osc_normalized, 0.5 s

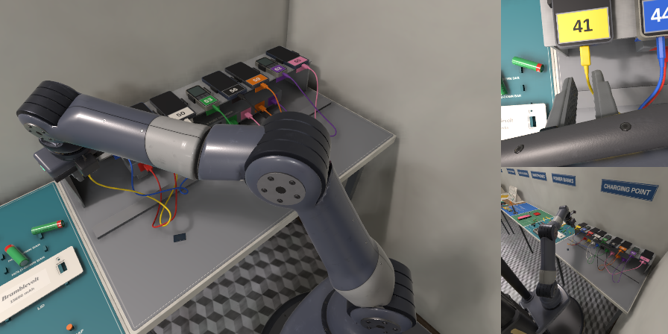R 605 302 152, 45 3 -89, 14 -99 4, 20. Base. Camera 59 309 597, 52 -44 -73, -66 -75 -2

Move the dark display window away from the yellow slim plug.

[-0.598, -0.074, -0.005, -0.117, 0.199, 0.433, 0.40, 0.000, 0.000, 0.000]
